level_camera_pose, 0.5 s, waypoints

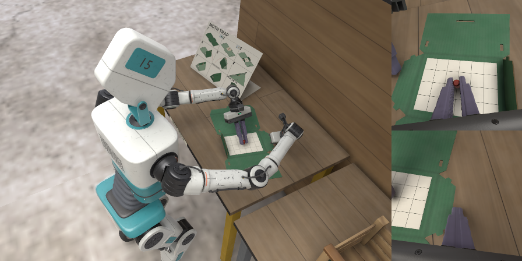R 388 1267 1019, -8 87 49, 98 -1 17, 0. L 231 1263 1015, 24 82 -52, -91 1 -41, 13. Base. Camera 1284, -1 76 65, 100 1 0
R597817505492587549598499517000 L558816504524582448409501459013 B500500500

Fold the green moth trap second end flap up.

R596814505491587549598500518000 L557819504523583449409500459008
